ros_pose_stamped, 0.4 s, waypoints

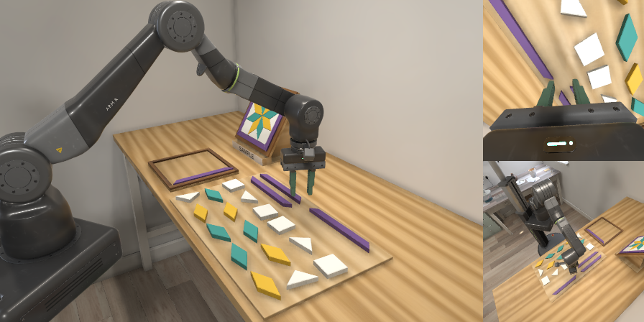R 508 -470 88, 0 1 -100, -49 87 1, 35. Base. Camera -387 -709 584, 83 39 -40, 41 -91 -4
pose: {position: {x: 0.5077, y: -0.4700, z: 0.0882}, orientation: {x: -0.256, y: 0.967, z: 0.004, w: 0.001}}
gripper: {position: 0.0354}
base: {forward: 0.0000, left: 0.0000, turn_left: 0.000}

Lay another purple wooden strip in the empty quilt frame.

pose: {position: {x: 0.4758, y: -0.5768, z: 0.0629}, orientation: {x: -0.432, y: 0.902, z: -0.001, w: -0.002}}
base: {forward: -0.0001, left: 0.0000, turn_left: 0.000}
